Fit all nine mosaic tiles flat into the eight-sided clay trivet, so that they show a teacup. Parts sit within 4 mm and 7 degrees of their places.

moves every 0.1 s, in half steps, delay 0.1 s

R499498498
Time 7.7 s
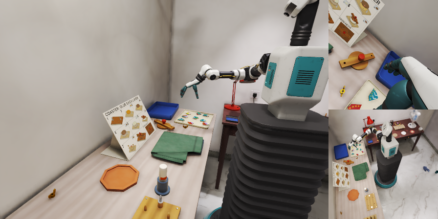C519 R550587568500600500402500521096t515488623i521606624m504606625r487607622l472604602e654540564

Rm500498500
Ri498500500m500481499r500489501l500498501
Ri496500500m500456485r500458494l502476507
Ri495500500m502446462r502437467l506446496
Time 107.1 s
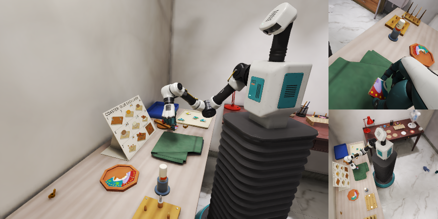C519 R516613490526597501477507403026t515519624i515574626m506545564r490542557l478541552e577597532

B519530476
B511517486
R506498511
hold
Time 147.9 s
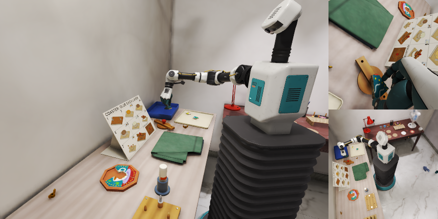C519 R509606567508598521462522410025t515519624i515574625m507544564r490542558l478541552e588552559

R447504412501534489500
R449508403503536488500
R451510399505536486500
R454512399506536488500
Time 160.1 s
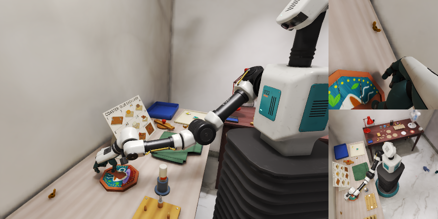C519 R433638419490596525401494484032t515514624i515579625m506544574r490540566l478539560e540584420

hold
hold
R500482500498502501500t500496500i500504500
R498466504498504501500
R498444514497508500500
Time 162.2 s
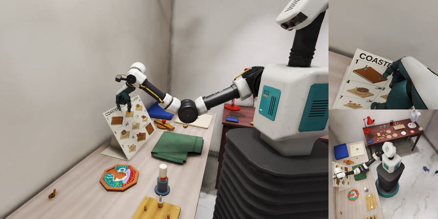C519 R447580475508599488423514562038t515510624i515583625m506544574r490540566l478539560e528572452

R545496607497526492500
R546500604498524491500
R549502601499522493500
R552504602501520494500
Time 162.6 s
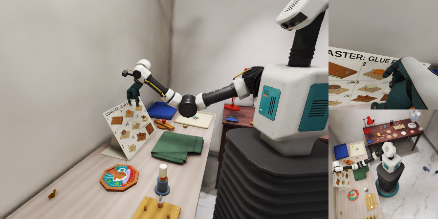C519 R457579497510598483436520575038t515510624i515583625m506544574r490540566l478539560e532571469

R554506602501520494500
R558506600501520494500
R559506598501520494500
R561504597502518493500
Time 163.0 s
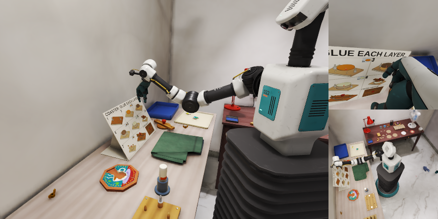C519 R466581516512598481447522582038t515510624i515583625m506544574r490540566l478539560e540570484

R562504596502518493500
R566502593502520493500
R569500591502520493500
R573498590503520495500
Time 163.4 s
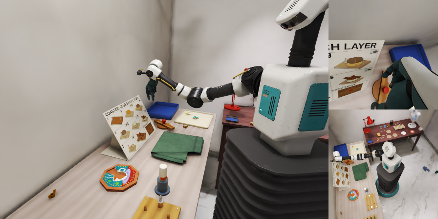C519 R479583536514597480460524588038t515510624i515583625m506544574r490540566l478539560e549567497

R573498587505520493500
R579498588505522493500
R578498584503522495500
R582496583503524495500
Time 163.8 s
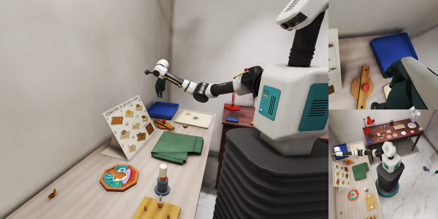C519 R495584557516597480476523594038t515510624i515583625m506544574r490540566l478539560e560562508

R583500577504528492500
R587508572504532492500
R589518562503534490500
R590530554503536490500
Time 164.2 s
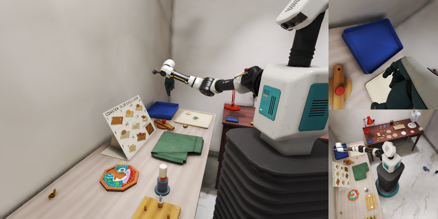C519 R512585574516596479497522597038t515510624i515583625m506544574r490540566l478539560e571555516

R586544542501536489500
R585558530501538489500
R580566518501538489500
R583574512503538488500
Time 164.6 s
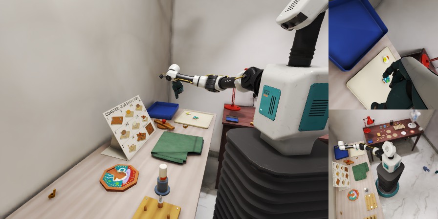C519 R529594584517595475524521595038t515510624i515583625m506544574r490540566l478539560e578551520

R582576507503536488500
R585578505505534486500
R587576501506532488500
R590572501509530488500
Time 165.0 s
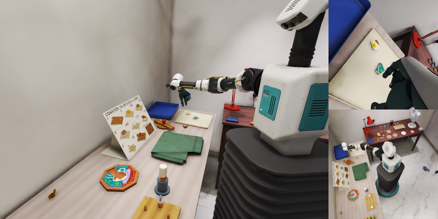C519 R546610587519594472550516585038t515510624i515583625m506544574r490540566l478539560e582555519

R593568506513528490500
R595562512515524493500
R596552519518522496500
R582534527522516503500
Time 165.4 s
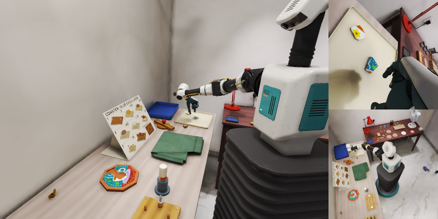C519 R564626590520595475567506574038t515510624i515583625m506544574r490540566l478539560e589558520

R563522535526510507500
R534510540527500515500
R507508535523492523500
R488506527517488522500
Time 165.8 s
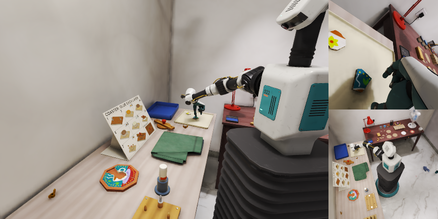C519 R577633597515598487573498569038t515510624i515583625m506544574r490540566l478539560e595553522

R482508519512488519500
R486508508507492512500
R496506501
hold
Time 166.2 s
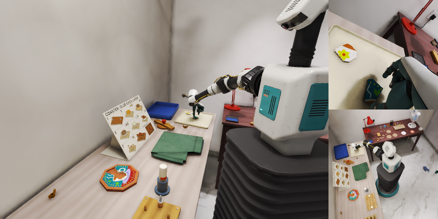C519 R573636604500600499567500574038t515510624i515583625m506544574r490540566l478539560e597552522

hold
hold
R502494493
hold
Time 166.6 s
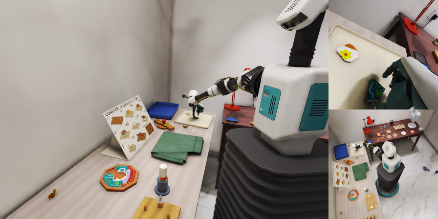C519 R573637605500600500567500574038t515510624i515583625m506544574r490540566l478539560e597554521

R501498492
R497506490503498500500
R497512487
R499512488500498500500
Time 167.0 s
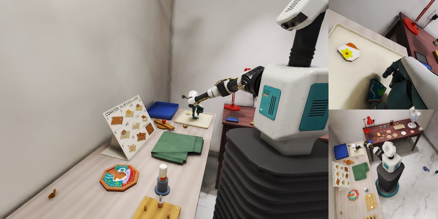C519 R573638605500600500567500575038t515510624i515583625m506544574r490540566l478539560e597557521

R501508492
R501504492
R501500492
R502496493
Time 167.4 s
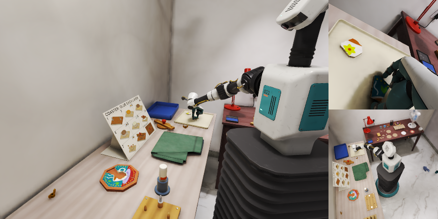C519 R572642604500600500566500575038t515510624i515583625m506544574r490540566l478539560e597562519

hold
hold
Rt500506500i500495500
R502494493
Ri500495500
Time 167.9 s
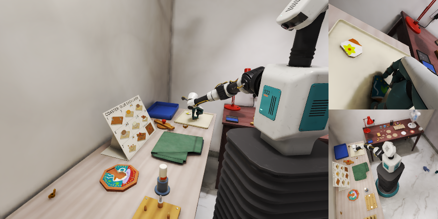C519 R572642604500600500566500575037t515511624i515583625m506544574r490540566l478539560e596562519

R501494494t500504500i500495500
Rt500504500i500495500
Ri500495500
Rt501502500i501498500
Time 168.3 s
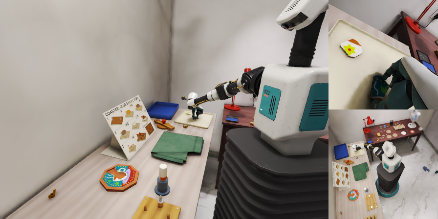C519 R572642604500600500566500575029t515516624i515577625m506544574r490540566l478539560e596562519

Rt501506499i501494499m500500498r500500498l501500498
Rt501507499i501493499m500500497r500500497
Rt501508499i501492499m500500497r500500497l501500497
Rm500500497r500500497
Rm500500497r500500497l500500498
Rt500507499m500500497r500500497l500500498
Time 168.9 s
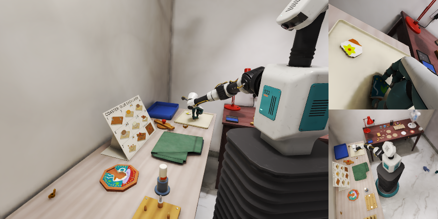C519 R572642604500600500566500575028t515517624i515576625m507544570r490540563l479539556e596562519

hold
R501490492m500500497r500501498l501501498
R501484492
R492474483500498497500
